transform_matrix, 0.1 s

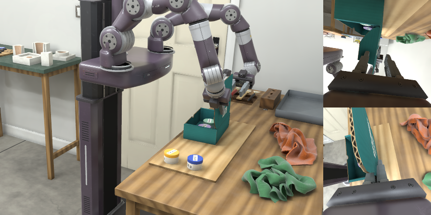R 442 -39 149, 0 62 -78, 100 1 1, 7. L 438 170 167, -5 -95 -32, 100 -6 1, 45. Base. Camera 854 -1417 660, -41 85 -34, 89 45 4
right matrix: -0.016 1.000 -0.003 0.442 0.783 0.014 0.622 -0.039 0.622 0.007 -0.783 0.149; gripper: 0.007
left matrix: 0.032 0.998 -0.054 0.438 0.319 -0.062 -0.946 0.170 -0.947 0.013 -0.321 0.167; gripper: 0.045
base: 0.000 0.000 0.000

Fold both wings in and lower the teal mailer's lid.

right matrix: -0.005 1.000 0.006 0.442 0.785 0.000 0.620 -0.038 0.620 0.008 -0.785 0.148; gripper: 0.000
left matrix: 0.031 0.998 -0.056 0.436 0.318 -0.063 -0.946 0.146 -0.948 0.011 -0.319 0.169; gripper: 0.042
